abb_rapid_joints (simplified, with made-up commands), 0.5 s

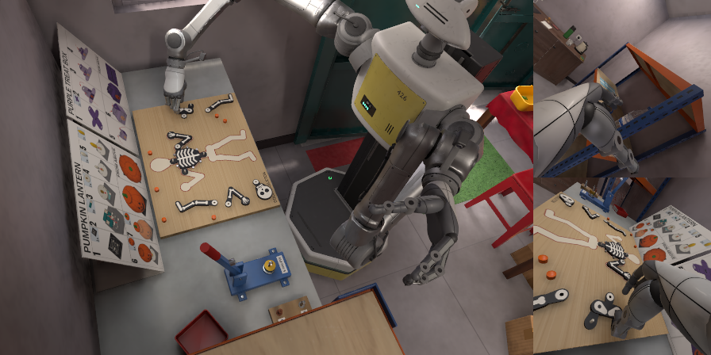R joints 69 85 -109 79 -15 37 86, 602 -482 57, 2 2 -100, 61 79 3, 20, tips 16 25 122, 17 76 124, 7 47 80, -11 44 71. L joints 63 20 11 136 -23 -116 92, 554 377 575, 99 -14 -3, -14 -99 7, 104, tips 9 10 133, 25 -112 135, 7 -113 135, -11 -113 131. Torso joints 690. Base. Camera 899 433 1108, -34 -40 -85, -85 51 11
T_ROB_R: MoveAbsJ [69.4,85.0,-108.6,79.4,-14.6,37.4,85.7], v10, fine, tool0;
T_ROB_R: g_MoveTo 20.2;
T_ROB_R: Set_thumb [15.6,25.4,121.9];
T_ROB_R: Set_index [17.3,76.2,123.7];
T_ROB_R: Set_middle [6.7,47.2,80.0];
T_ROB_R: Set_ring [-10.6,43.5,71.0];
T_ROB_L: MoveAbsJ [63.1,19.6,11.0,135.7,-23.3,-115.8,92.5], v10, fine, tool0;
T_ROB_L: g_MoveTo 103.7;
T_ROB_L: Set_thumb [8.8,9.9,133.1];
T_ROB_L: Set_index [24.9,-112.5,134.8];
T_ROB_L: Set_middle [6.5,-112.5,135.3];
T_ROB_L: Set_ring [-11.4,-113.2,131.3];
Set_torso [689.5];
Set_base [0.0,0.0,0.0];

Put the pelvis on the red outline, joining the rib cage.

T_ROB_R: MoveAbsJ [67.2,85.4,-107.2,79.0,-12.7,38.0,82.7], v20, fine, tool0;
T_ROB_R: Set_thumb [15.4,25.4,121.9];
T_ROB_R: Set_index [16.5,76.2,123.0];
T_ROB_R: Set_middle [6.7,46.9,80.0];
T_ROB_R: Set_ring [-10.7,43.6,70.4];
T_ROB_L: MoveAbsJ [63.1,19.6,10.9,135.8,-23.4,-115.8,92.5], v10, fine, tool0;
Set_base [0.1,-0.2,0.0];
